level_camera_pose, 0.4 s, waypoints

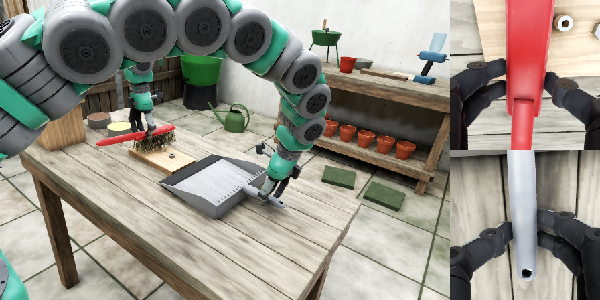R 141 475 659, -18 97 14, 62 0 79, 15, tips 0 -17 145, 12 16 146, -12 16 146. L -244 432 925, 2 100 2, 72 0 -70, 30, tips 0 24 145, 12 -23 146, -12 -23 146. Camera 519, 3 46 89, 100 -6 0
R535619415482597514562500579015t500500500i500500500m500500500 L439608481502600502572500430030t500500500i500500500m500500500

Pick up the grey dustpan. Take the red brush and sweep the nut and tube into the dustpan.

R535619415482597514562500579001t500529484i500477489m500477489 L439609481501600503572501431015t500469486i500524491m500524491
